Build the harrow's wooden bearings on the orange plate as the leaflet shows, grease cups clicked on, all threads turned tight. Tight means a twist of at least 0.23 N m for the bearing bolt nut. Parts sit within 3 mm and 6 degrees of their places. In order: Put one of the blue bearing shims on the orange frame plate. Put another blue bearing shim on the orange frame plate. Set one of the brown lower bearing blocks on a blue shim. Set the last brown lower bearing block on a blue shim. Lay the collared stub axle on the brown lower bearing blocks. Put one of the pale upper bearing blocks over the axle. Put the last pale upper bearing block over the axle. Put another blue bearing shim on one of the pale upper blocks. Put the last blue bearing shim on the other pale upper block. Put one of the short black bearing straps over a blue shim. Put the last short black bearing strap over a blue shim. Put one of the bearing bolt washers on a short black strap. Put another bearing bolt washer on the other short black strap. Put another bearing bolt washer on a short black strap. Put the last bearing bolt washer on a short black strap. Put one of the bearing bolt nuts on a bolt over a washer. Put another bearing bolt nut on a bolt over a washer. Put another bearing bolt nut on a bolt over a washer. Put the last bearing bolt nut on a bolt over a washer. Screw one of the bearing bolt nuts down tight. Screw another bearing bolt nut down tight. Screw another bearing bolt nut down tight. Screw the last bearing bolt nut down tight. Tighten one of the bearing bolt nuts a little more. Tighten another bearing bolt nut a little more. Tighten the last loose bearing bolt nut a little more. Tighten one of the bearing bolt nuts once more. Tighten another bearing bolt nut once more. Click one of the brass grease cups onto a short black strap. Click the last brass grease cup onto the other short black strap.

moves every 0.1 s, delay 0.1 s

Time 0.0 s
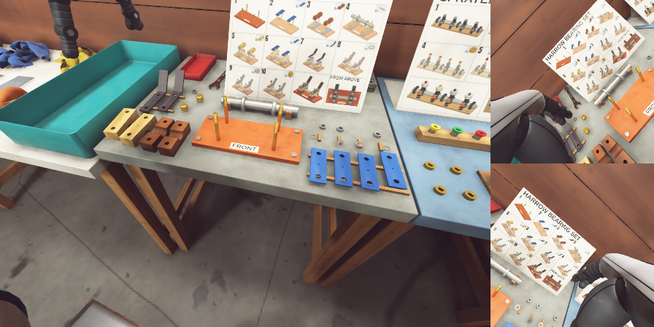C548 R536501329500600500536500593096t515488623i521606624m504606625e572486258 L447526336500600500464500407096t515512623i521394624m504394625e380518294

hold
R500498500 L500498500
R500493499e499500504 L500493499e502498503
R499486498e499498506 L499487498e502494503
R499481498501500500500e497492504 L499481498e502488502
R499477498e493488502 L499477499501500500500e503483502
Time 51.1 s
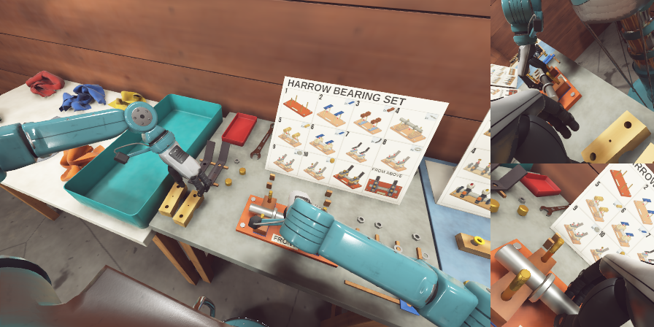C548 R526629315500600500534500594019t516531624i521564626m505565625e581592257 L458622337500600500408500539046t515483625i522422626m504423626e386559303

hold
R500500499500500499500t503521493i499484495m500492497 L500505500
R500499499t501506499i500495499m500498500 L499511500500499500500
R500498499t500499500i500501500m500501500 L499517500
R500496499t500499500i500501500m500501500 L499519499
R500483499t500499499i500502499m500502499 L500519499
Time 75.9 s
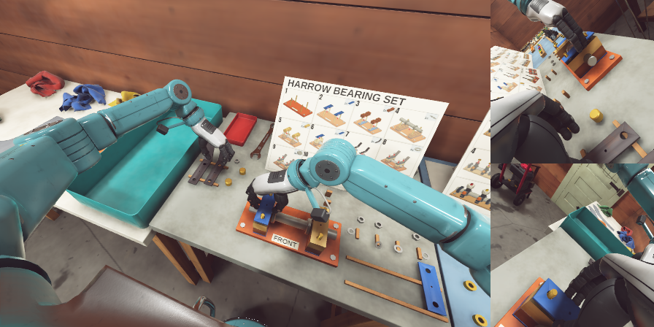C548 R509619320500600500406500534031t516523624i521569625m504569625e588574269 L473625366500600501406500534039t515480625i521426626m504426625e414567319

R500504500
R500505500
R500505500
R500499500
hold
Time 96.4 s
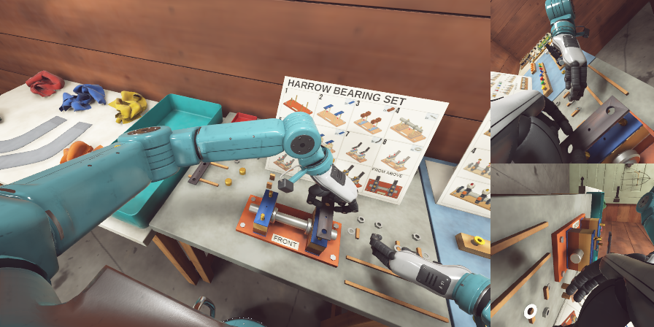C548 R581624296522565572405497532046t515516624i521577625m504578625e624560198 L545613316502600503406501533014t518474607i517434608m506456563e452572321

L499504500500499500500
L499504500t499489494i502511495
L499504501
L500504501501500500500
L500505500
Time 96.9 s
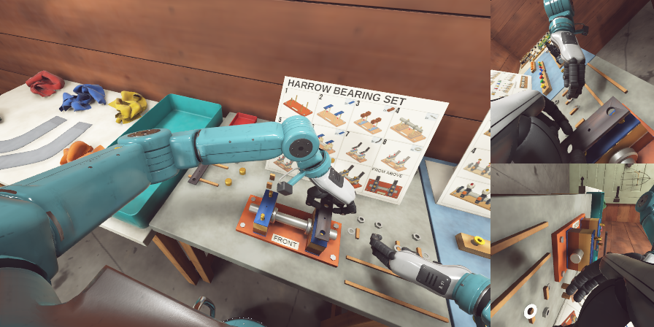C548 R581624296522565572405497532046t515516624i521577625m504578625e624560198 L545616316502600503405501532014t517474607i517434608m506456563e451573321

L500504499
L500504500
L500505500
L500505500
L500505500
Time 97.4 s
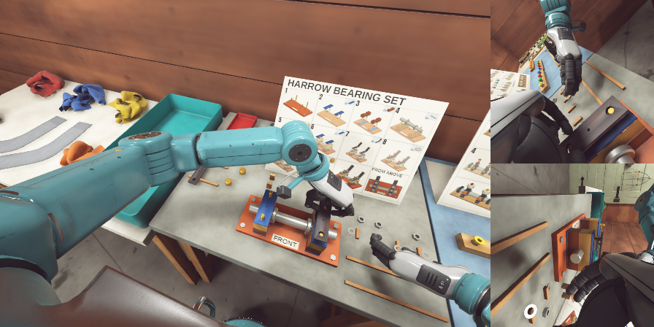C548 R581624296522565572405497532046t515516624i521577625m504578625e624560198 L545618316502600504405501532014t517474607i517434608m506456563e451574320

L500505500
L500505500
L500504500
L500504500
L500504500
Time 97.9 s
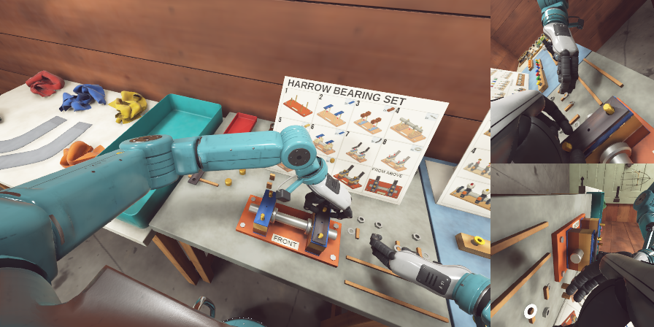C548 R581624296522565572405497532046t515516624i521577625m504578625e624560198 L545621316502600504405500532014t517474607i517433608m506456563e451575319

L500505500e500499501
L500504500
L500499500
hold
hold
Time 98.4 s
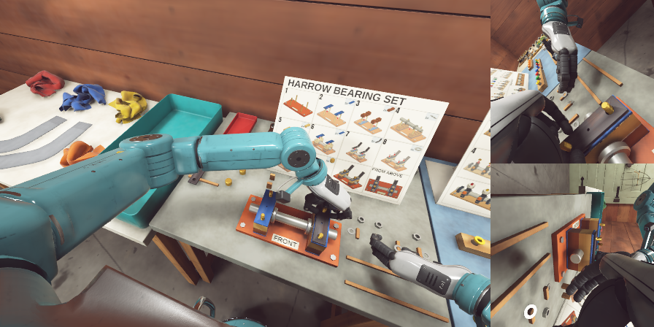C548 R581624296522565572405497532046t515516624i521577625m504578625e624560198 L545622316502600504405501532014t517474606i517433608m506456563e451575320

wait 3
L499499500t500492497i502510496
Lt500497499i501504499
Lt500501500i500499500
L500497500
L500490500t499502500i499497500
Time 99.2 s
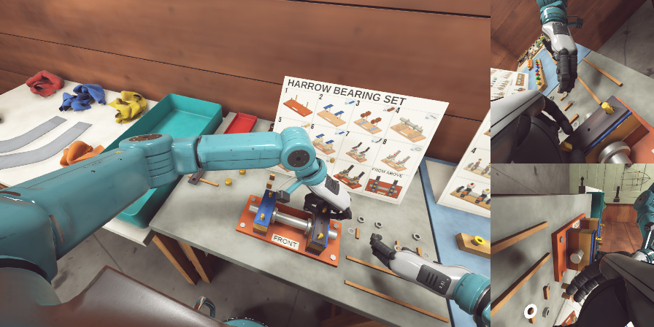C548 R581624296522565572405497532046t515516624i521577625m504578625e624560198 L545622316502600504405501532014t517474607i518433609m506456563e451575320

L500485500t499505500i499494500m500501503
L500489500i499494499m500500506
L500495500t500503500m500502507
Li500499499m500500506
Lm500500505
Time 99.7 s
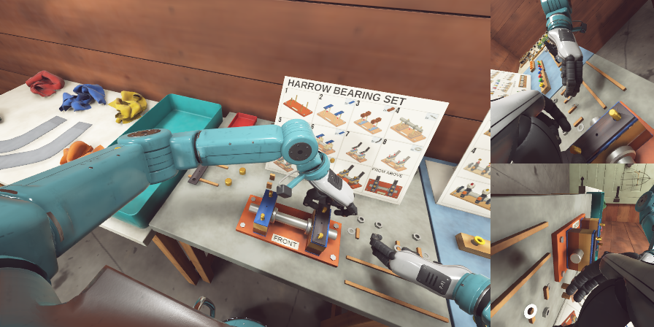C548 R581624296522565572405497532046t515516624i521577625m504578625e624560198 L545617316502600504405501532022t516479607i516427608m506456568e451573321

hold
Lt501502504i500497506m500500506
Lt501510513i500487515m499497522
Lt502522517i501475517m498477543
Lt501529512i504473510m498445546
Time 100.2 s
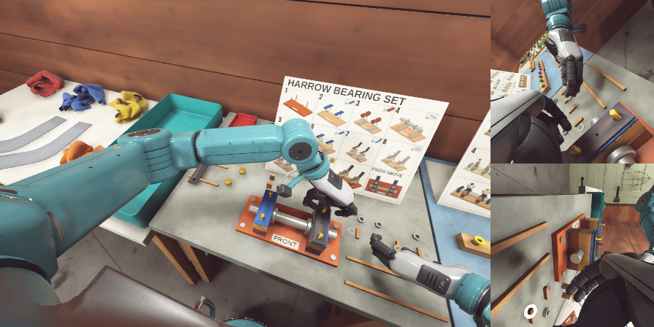C548 R581624296522565572405497532046t515516624i521577625m504578625e624560198 L545617316502600504405501532027t517482612i516422615m506457580e451573321

Lt501523504i505482502m499446530
Lt497512500m500463511
Lt497505499m500481500
hold
hold
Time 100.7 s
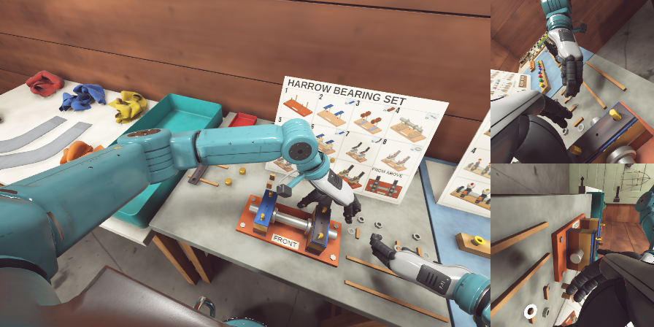C548 R581624296522565572405497532046t515516624i521577625m504578625e624560198 L545617316502600504405501532096t516512623i521395625m504399626e451573321

hold
Rt500497501i500505501m500495498
Rt500488502i498514502m500480487
Rt500479500i496523500m501472471
Rt500476498i495522498m502472458
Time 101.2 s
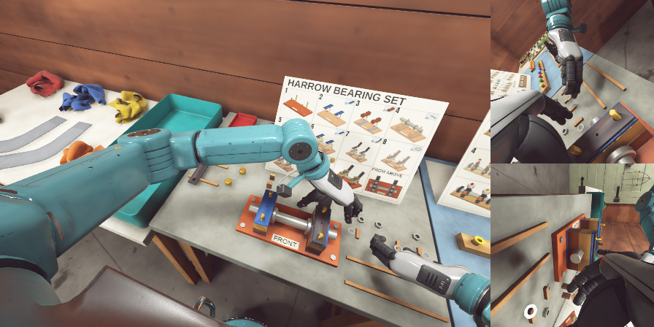C548 R581624296522565572405497532051t515509626i520587627m504564618e624560198 L545617316502600504405501532096t515512623i521396625m504394625e451573321

Rt500482497i496515497m502486464
Rm501495478
hold
Rm500499497
hold
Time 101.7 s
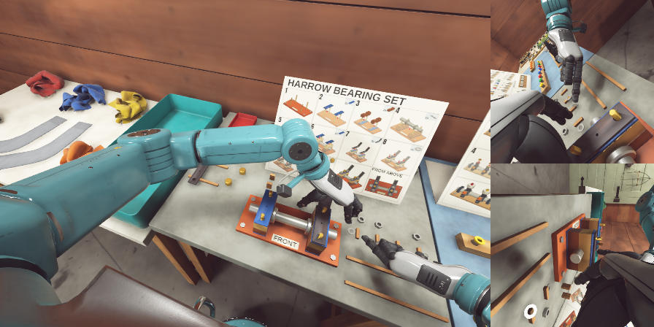C548 R581624296522565572405497532071t515488623i515604624m506544575e624560198 L545617316502600504405501532096t515512623i521396625m504394625e451573321

Rm500500499
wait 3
R500517500t500510501i500494501 L496488503t500495501i500505501m500505500
R500531500499500500500t500515501i500488501 L489476507t500490502i500511501m500510500
R500524500t500515499i500488501 L474477517t500488501i500511500m500512500
R500509500t500512493i500493499 L459486526499500501500t500487500m500512500
Rt500512486i500492490 L451494531t500490500i500507499m500512500
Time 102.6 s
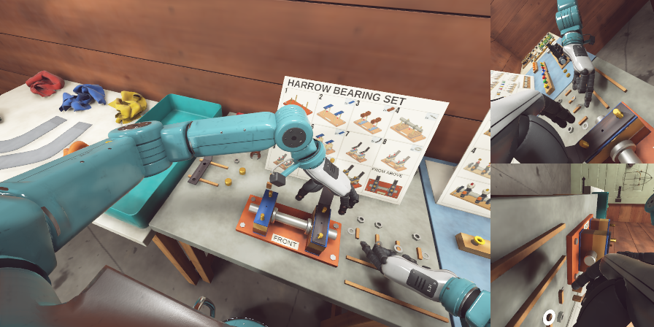C548 R581632296522566572405497532052t515501624i515592626m506544574e622565200 L540610320502600504405501532084t515503625i521407626m504403625e446570323

Rt501511484i500490485 L450499532499501501500t500489500i500511500m500512500
Rt501510488i501490483 L451503532t500487500i500512500m500512500
Rt501512494i501491489 L451505532t500489500i500512500m500512500
Ri501490496 L450507532499500501500t500491500i500505500m500505500
Rt500504500i501490500 L451509532t500498500i500505500m500505500
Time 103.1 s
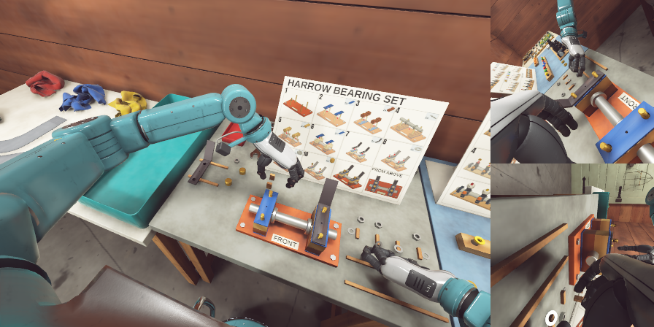C548 R581633296522566572405497532027t517519607i516577608m506544574e623565200 L513609336501600503406500533050t515486625i521421625m504421625e424568322

Rt501505500i501495500 L451511531499501501500t500498500i500503500
Ri501495500 L451511531m500502500
Rt500498500i501498499m500500499 L451512532499501501500t500492499i500506499m500503499
Rt499497500i500498500m501500500 L451512532t500499500i500501500m500501500e486494496
Rt500501500m500500501 L452512532t500499500
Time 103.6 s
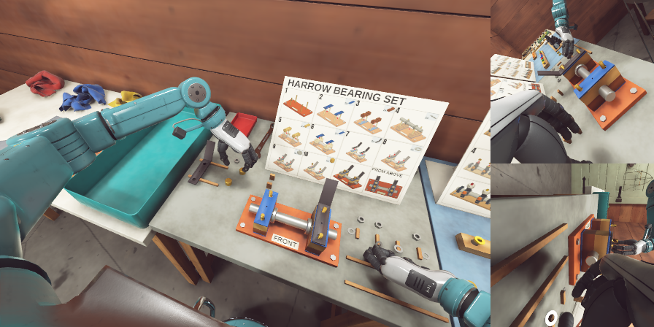C548 R581632296522566572405497532014t518526606i518567608m506544574e623565200 L487615353501600501406500534039t515481624i521427625m504426625e411567318

Rt500503499i500496499m500500499 L452512531t500502500
Rt500501500i500499500m499500500 L456511528499500501500
Rt500501500i500498500 L463511523i500499500
Rt500501500i500501500m500500501 L476512516
Ri500501500 L487513509
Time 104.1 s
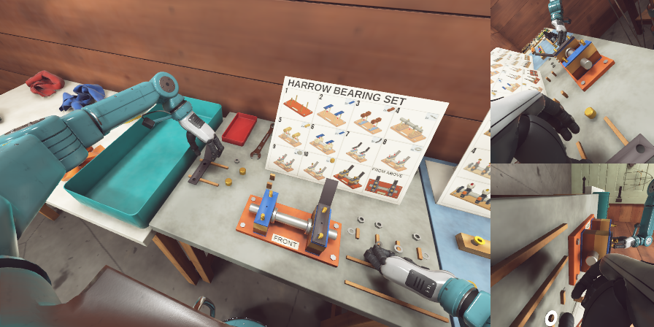C548 R581632296522566572405497532013t517526606i518565608m506543574e623565200 L463621368500600500406500534038t515480624i521427625m504426625e409565318

L495509504
hold
hold
hold
L500505500500501500500
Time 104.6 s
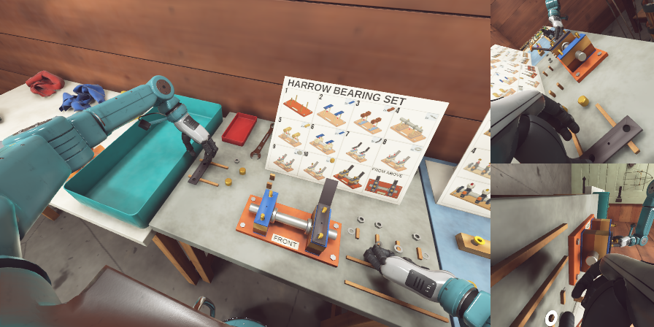C548 R581633296522566572405497532012t517528606i518566607m506544574e623565200 L459625370500600500406500534039t515480624i521426625m504426625e411566318

L500511500
L501517500500501500500
L501520500
L500520499
L500517500
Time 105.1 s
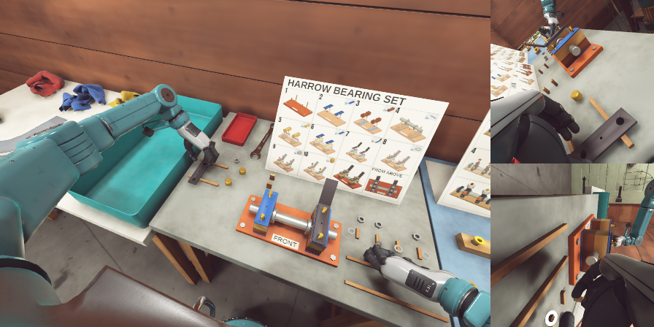C548 R581633296522566572405497532012t517528606i518566607m506544574e623565200 L460631370500600500407500536039t515480624i521426625m504426625e414569318

L500512500
L500508500
L500505500
hold
L500500500
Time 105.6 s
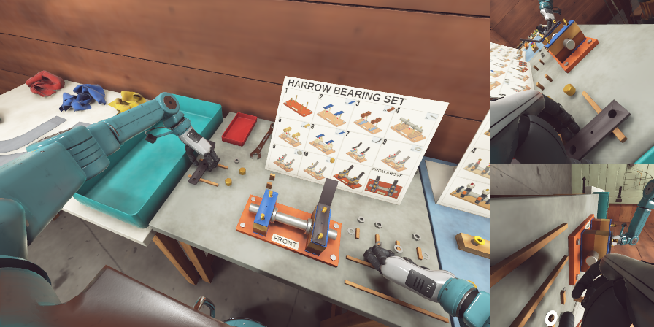C548 R581632296522566572405497532012t517528606i518566607m506544574e623565200 L460637370500600500407500536039t515480624i521426625m504426625e416571318

hold
Lt500497500i500503500m500503500
Lt500495500i500505500m500505500
Li500505500m500505500
Lt500496500i500505500m500505500
Lt500496500i500505500m500505500
Li500505500m500500499
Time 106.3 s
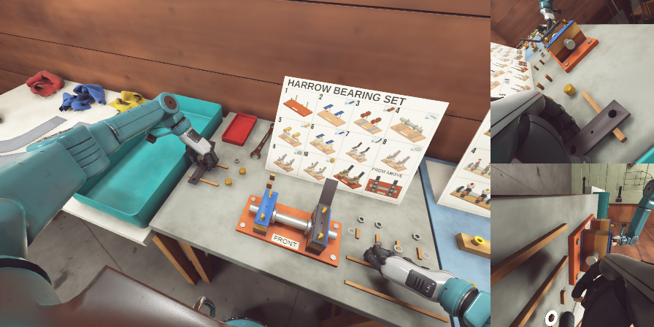C548 R581633296522566572405497532012t517528606i518566607m506544574e623565200 L460637370500600500407500536029t515475624i521431625m504431626e416571318

Lt500495499i500504499m500502499
Lt501483495i500511496m500506497
Lt503471490i499518494m500510497
Lt503469488i499520493m500511496
Li499520493m500511496
hold
